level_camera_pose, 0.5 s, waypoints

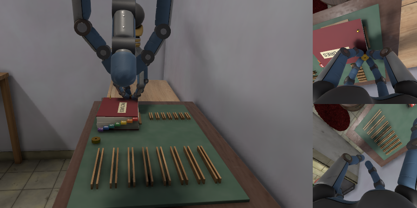R -45 58 334, 0 100 0, 99 0 13, 9, tips 0 -14 179, 146 0 157, 0 14 179, -146 0 158. L -82 260 817, 0 100 0, -61 0 79, 19, tips 0 19 178, 19 0 177, 0 -19 178, -19 0 178. Base. Camera 1217, 2 34 94, 100 -5 0
R489515333500600500599500513009t500500500i500500500m500500500r500500500 L480565454500600500439500579019t500500500i500500500m500500500r500500500 B500500500

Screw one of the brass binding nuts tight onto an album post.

L480565454500600500528500596004t500494497i493500496m502509496r508498496
